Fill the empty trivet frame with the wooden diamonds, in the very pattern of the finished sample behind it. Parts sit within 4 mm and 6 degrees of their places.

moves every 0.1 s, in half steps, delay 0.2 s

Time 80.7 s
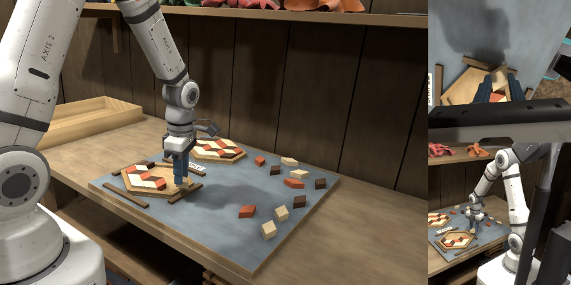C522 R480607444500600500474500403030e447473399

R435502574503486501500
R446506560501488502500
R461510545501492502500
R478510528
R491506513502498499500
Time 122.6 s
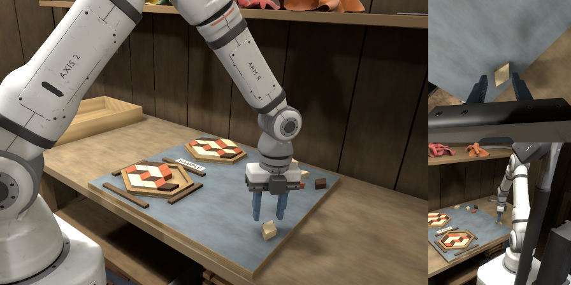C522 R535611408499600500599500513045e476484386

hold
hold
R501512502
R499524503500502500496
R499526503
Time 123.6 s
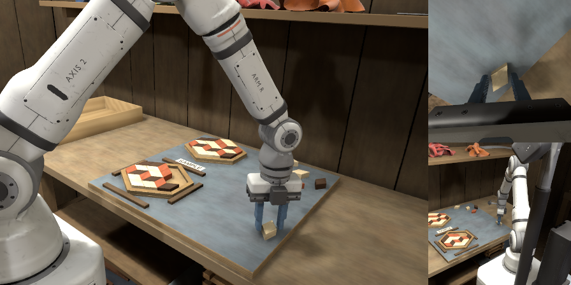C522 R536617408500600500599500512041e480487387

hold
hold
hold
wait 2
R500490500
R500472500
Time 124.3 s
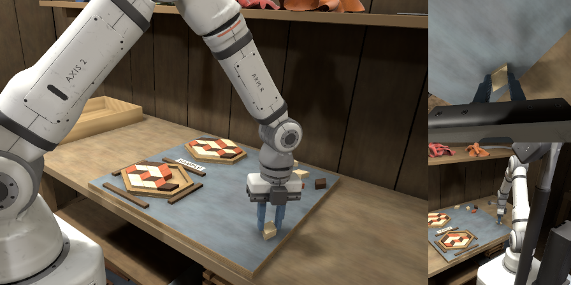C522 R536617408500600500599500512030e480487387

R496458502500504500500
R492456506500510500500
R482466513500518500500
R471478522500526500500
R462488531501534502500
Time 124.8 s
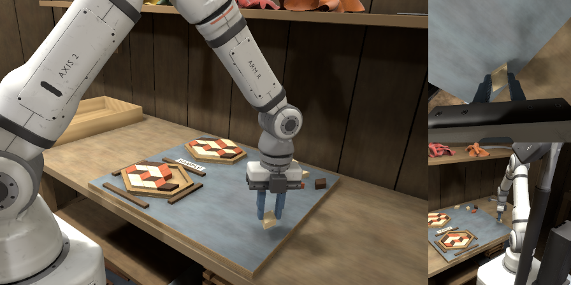C522 R535609408500600500600500508030e475483386

R455496536501538502500
R451500538500540500500
R450500539500540500500
R451498538500540500500
R451500538501542502500
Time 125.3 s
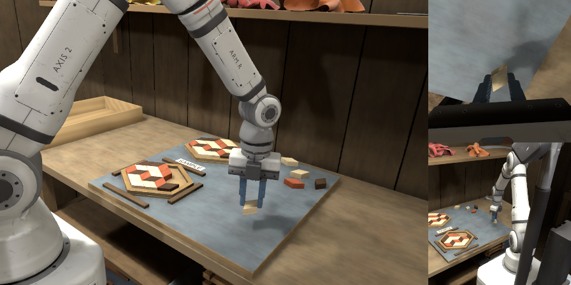C522 R524607417500600500597500476030e469480389

R451500538503542501500
R451500538503540501500
R452498540500540500500
R452500540500540500500
R451500541500542500500
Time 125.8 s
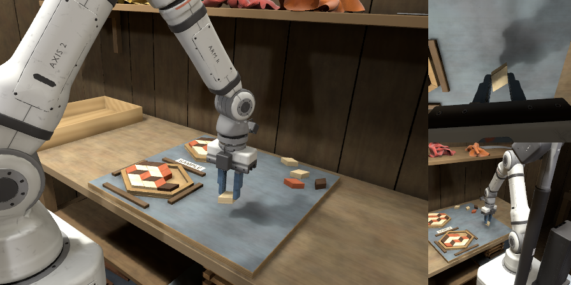C522 R513607425500600500584500446030e462477393

R451500538501542502500
R451498538501542502500
R451500538501540502500
R450500539500540500500
R451500538500540500500
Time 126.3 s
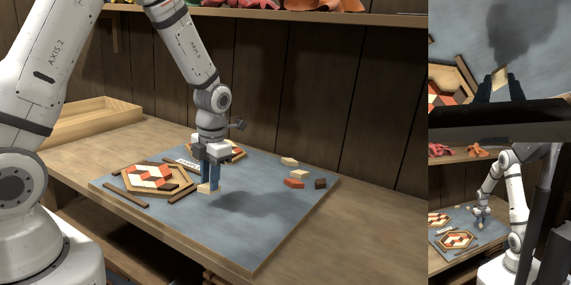C522 R500607437500600500557500418030e456476397

R451498538503542501500
R451500538503542501500
R451500538500540500500
R452500540500540500500
R454500539501540502500
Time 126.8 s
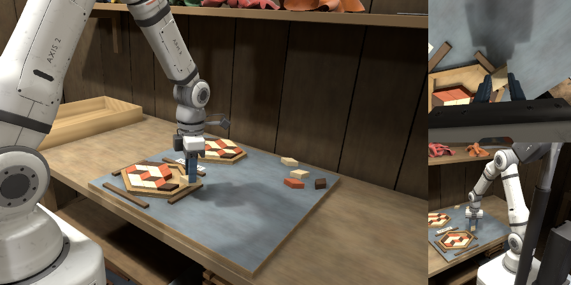C522 R487607446500600500524500403030e450475401

R456502534501538502500
R464506528501532502500
R474510521500524500500
R485510511500516500500
R494506505
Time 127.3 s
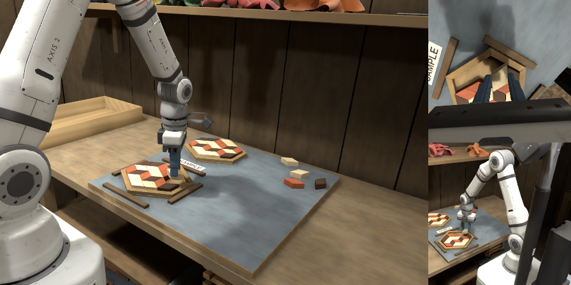C522 R476608455500600500492500400030e446476406

hold
hold
hold
R501504497
R501510497502500499500
R498516496
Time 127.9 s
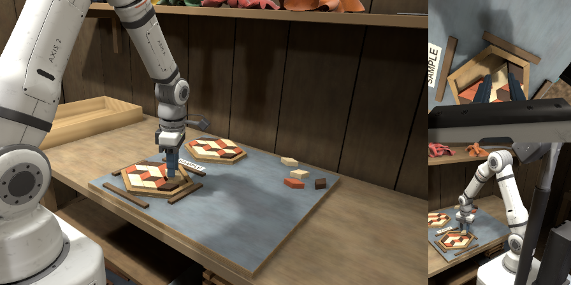C522 R475609456500600500487500401030e445477407

R494518496
R494518496
R497516497500500500510
R499510498500500500507
hold
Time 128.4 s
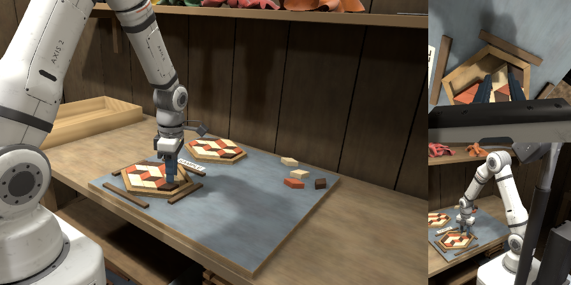C522 R474613455500600501487501401030e446478409

hold
R500498500500500500508
R500490500
R502480499
R513474499500498500500
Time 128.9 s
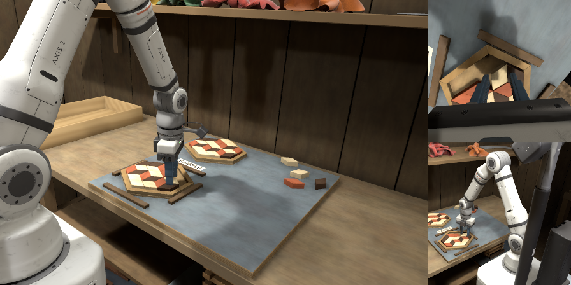C522 R474614455500600501487501401037e447478410

R530476499500496500500
R560484501500494500500
R586492500500490500500
R606498499498488501500
R615498500500486500500
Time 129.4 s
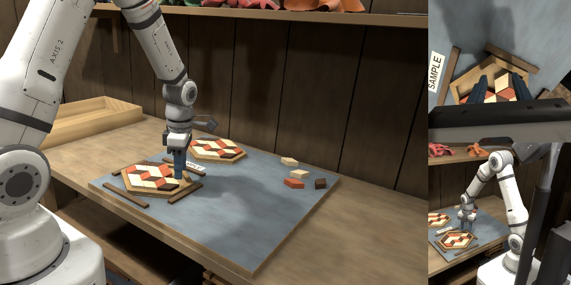C522 R483609455500600501490501400045e448477407

R619498500499486498500
R620500497499486498500
R620500497499486498500
R621500499500484500500
R619498500500484500500
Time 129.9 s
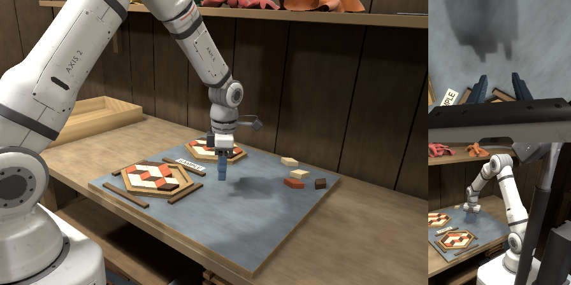C522 R512609455500600500503500400045e462484408

R619500500500486500500
R618500498501486497500
R618500498501486497500
R618500498501486497500
R619500500499486498500
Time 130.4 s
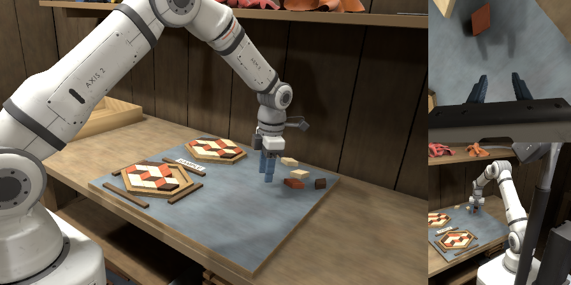C522 R543608455500600500516500401045e479496409

R610504500499486498500
R597508499500488500500
R574516499502492499500
R553520500501494497500
R527514501
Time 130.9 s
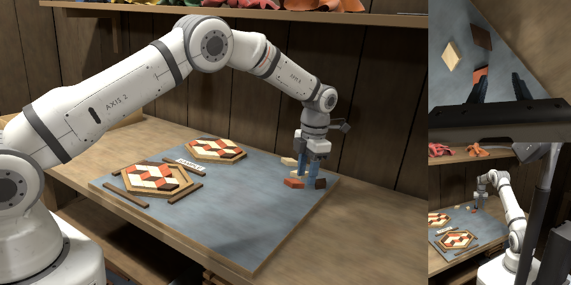C522 R570610454499600500527500404045e495516410

hold
R500498500500500500500
R500498500
hold
hold
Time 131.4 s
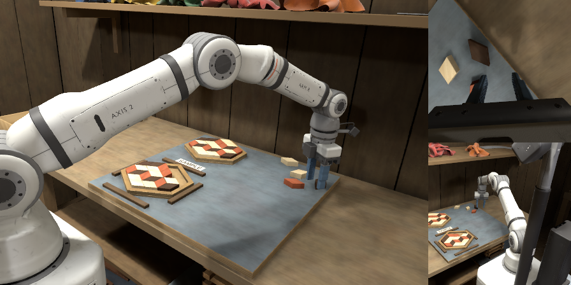C522 R575612454500600500529500404045e499523411

hold
B506500500
B516500500
B526500500
B530500500
B528500500
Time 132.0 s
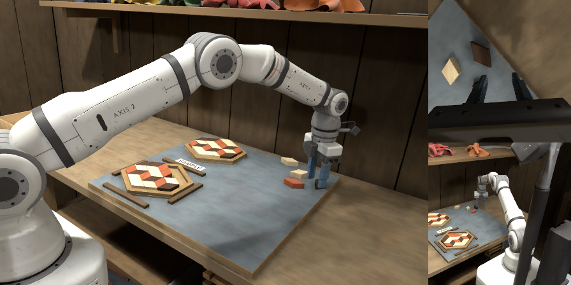C522 R576612455500600500529500404045e501524413

B520500500
hold
hold
hold
hold
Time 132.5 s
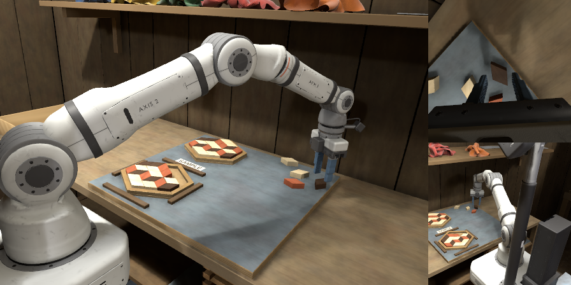C522 R584613466500600500529500404045e507524422

hold
hold
R499500498
R500514500
R498524501500500500496
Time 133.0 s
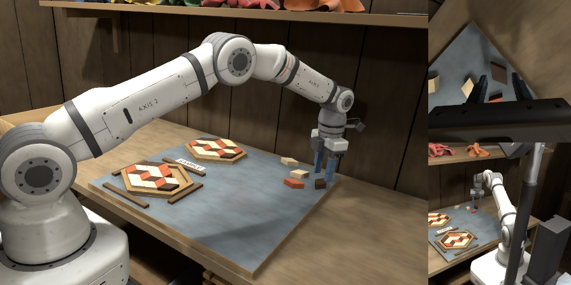C522 R584612466500600500529500404045e507524422

R498524501
R500516500
R499508498
hold
hold
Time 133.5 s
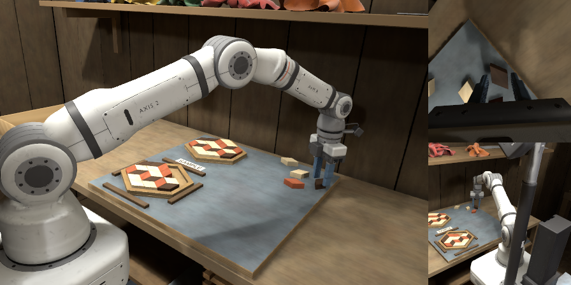C522 R584616466500600500529500404041e508526422

R500500500500500500460
hold
R500500500
hold
R500498500
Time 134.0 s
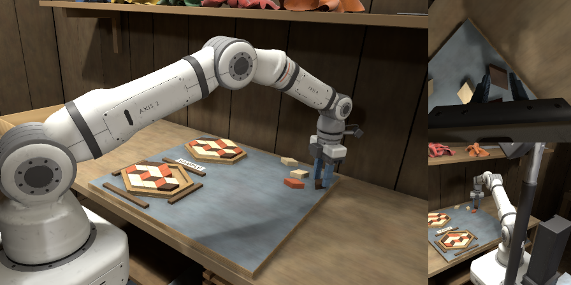C522 R584617466500600500529500404036e508526422

hold
R500496500
R500480500
R497464499
R486454498500502500500
R469458499500504500500
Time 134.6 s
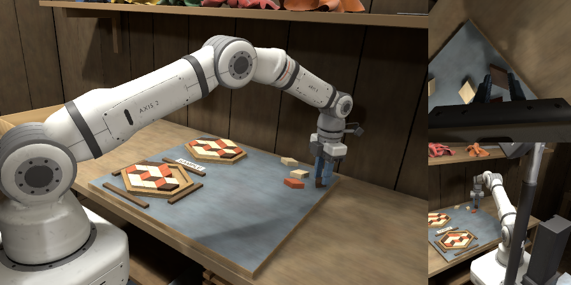C522 R584615466500600500529500404030e508525422

R443470500500506500500
R420482498500510500500
R402492497500512500500
R391496498500512500500
R386500498499512503500
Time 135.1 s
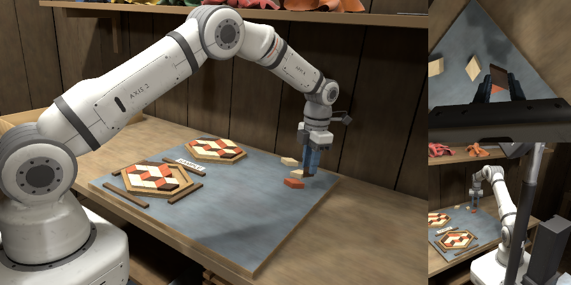C522 R573607465500600500525500403030e500511421

R386498498499512503500
R386498498501512502500
R386498496500514500500
R386500496500514500500
R386500498501512502500
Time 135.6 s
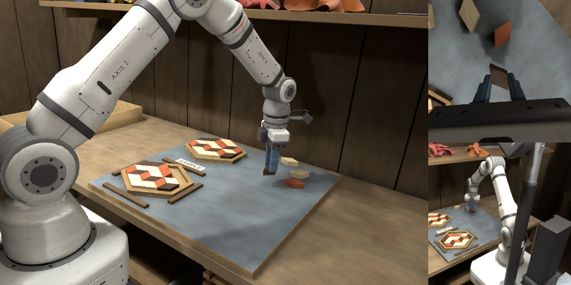C522 R542607465500600500513500401030e485493419

R386500498501512502500
R386500498499514503500
R386500498498514501500
R386500498500512500500
R386498498501512502500
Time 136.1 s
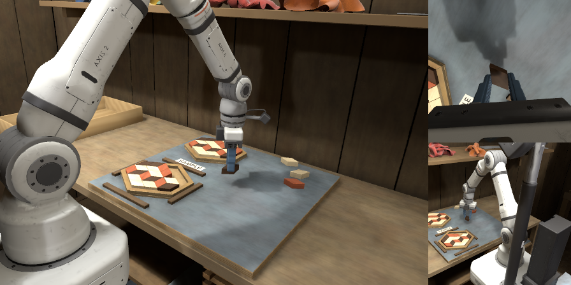C522 R516607464500600500502500400030e469482417

R388498497501512502500
R395502498501512502500
R406506497501510502500
R428508498501508502500
R452510500498506501500
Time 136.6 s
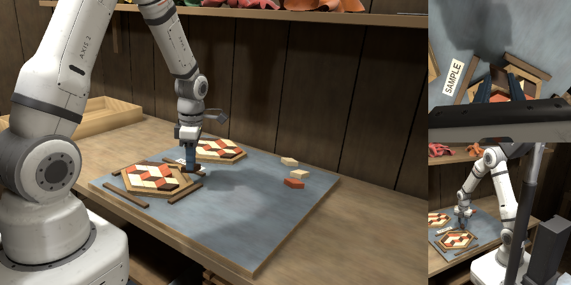C522 R485607463501600500490500400030e454475415

R476508500
hold
hold
hold
R500506500
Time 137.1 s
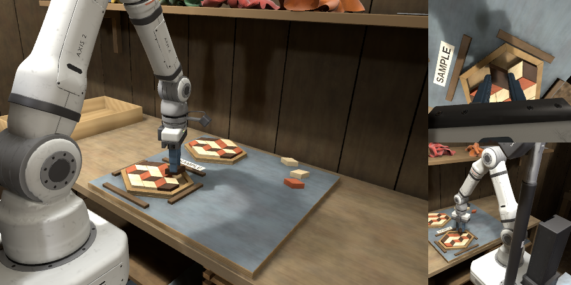C522 R476609463500600500487500401030e450474416

R498512501502500499500
R496516500
R492518497
R492518497
R497516499500500500510
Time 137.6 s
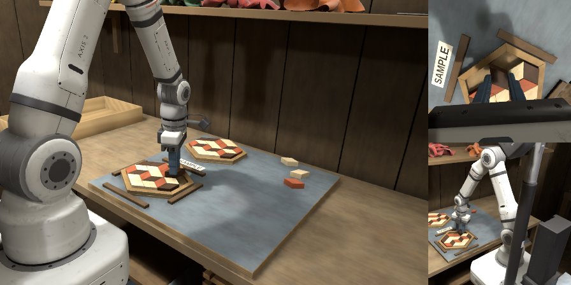C522 R476611463500600500487500401030e450475417

R500508500501500502507
hold
R500500500500500500500
R500498500499500498508
R500490500
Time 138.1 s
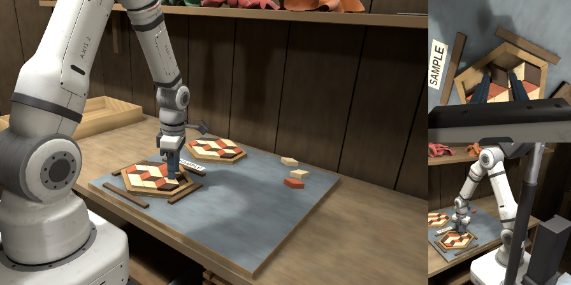C522 R475614463500600501487501401037e451476419

R502480499
R511474504
R525476511
R550484521
R571492529500498500500
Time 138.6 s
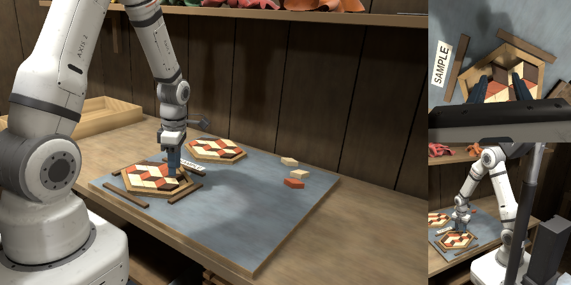C522 R476610463501600501487501401045e450475417

R586498537
R594500540500498500500
R598500540500498500500
R601498541500498500500
R599498542500498500500
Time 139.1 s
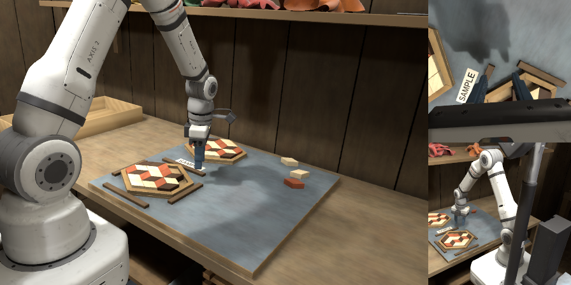C522 R496609472500600500488500401045e458479421

R599500542
R598500540501498497500
R598500540501496497500
R597498543
R599500542500498500500
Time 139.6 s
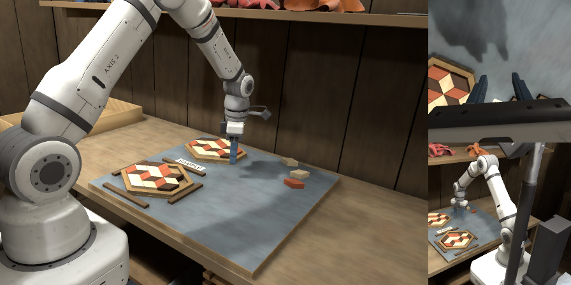C522 R519609481500600500490500401045e472490427

R599500542500498500500
R598500540
R598498540502498499500
R596500541
R591504539501498497500
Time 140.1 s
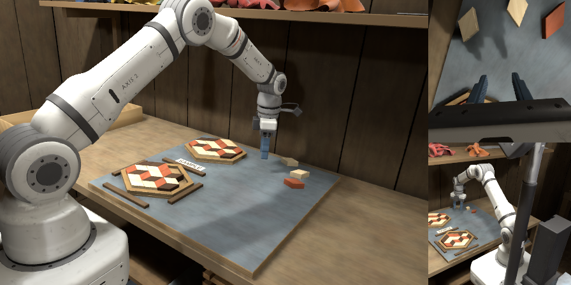C522 R546608493499600500492500400045e486506434

R580510535499498498500
R563514526
R543518517
R523512511
hold
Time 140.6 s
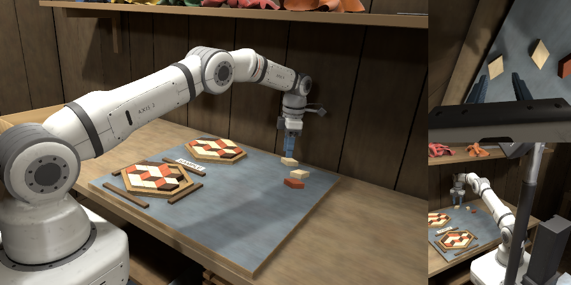C522 R567611501499600500494499400045e498533440

R501498502502498499500
hold
hold
R500512500
R500524500500500500496
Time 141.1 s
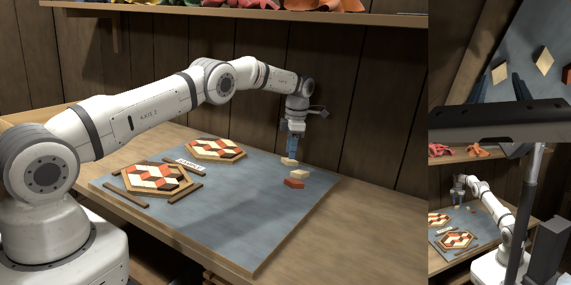C522 R568612502500600500494500400045e500539441

R500526500
R500518500
hold
hold
hold
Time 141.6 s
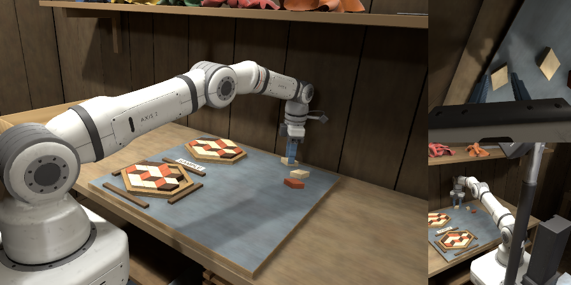C522 R568617502500600500494500400041e500541441

R500500500500500500460
hold
hold
hold
R500490500
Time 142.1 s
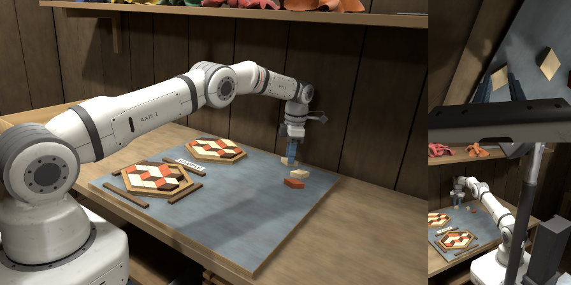C522 R568617502500600500494500400030e500541441

R500472500
R494456496
R481454491
R458464486
R433476478500502500500
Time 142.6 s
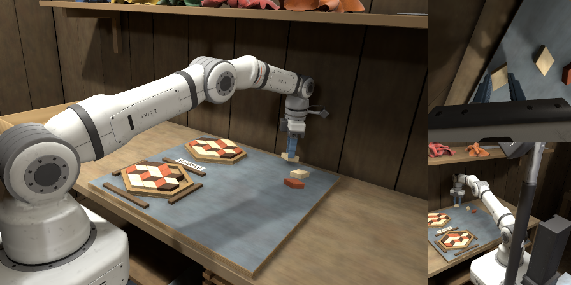C522 R568611502500600500494500400030e500539441

R413488470
R400494465500504500500
R392500462
R390500463
R389500461498502501500
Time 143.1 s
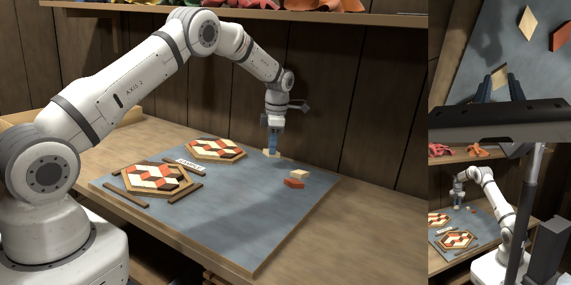C522 R548607496500600501492501400030e489512436

R389500461
R389500461499504503500
R392500462
R393500464
R390500463500502500500
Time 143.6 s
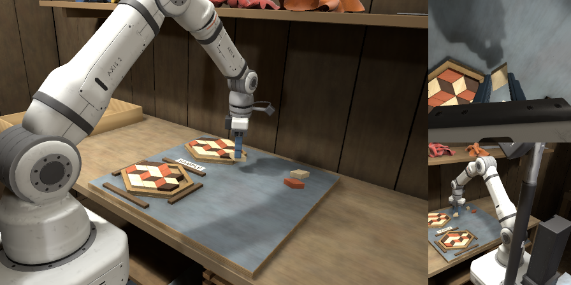C522 R520607486500600501490501400030e474493430

R390500463500504500500
R390500463
R395502465
R403504468498502501500
R421506473
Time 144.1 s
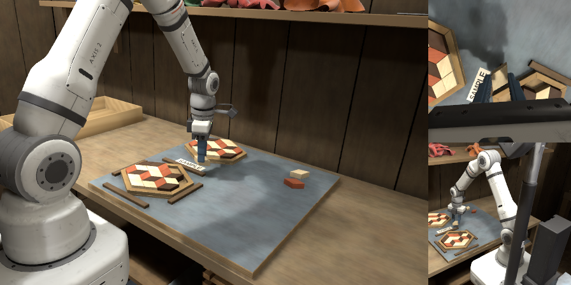C522 R492607476501600501488501401030e459481423

R444510480501502502500
R468510488
R485504496
R496500500
hold
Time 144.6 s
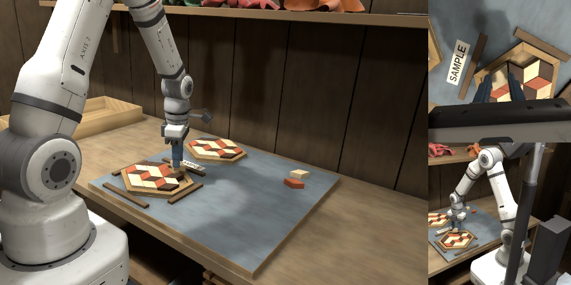C522 R477609471500600501487501401030e451477420

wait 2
R500506500
R501510497
R498516496
R497516497
R497518497
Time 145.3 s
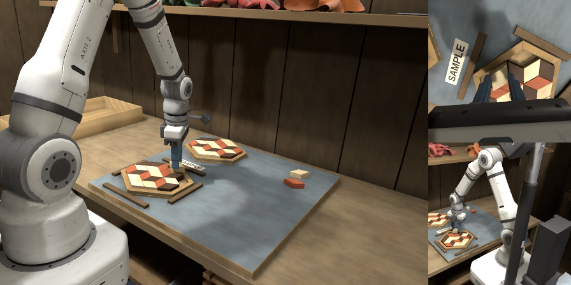C522 R476610471500600501487501401030e451477421

R499518498500500500510
R500512500500500500507
hold
hold
R499498498500500500505
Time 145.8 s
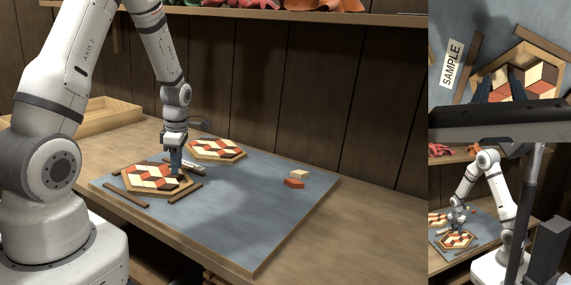C522 R476614470500600501487501401034e452479423

R499490498
R502480499
R514474502500498500500
R530476504500494500500
R556484507500488500500
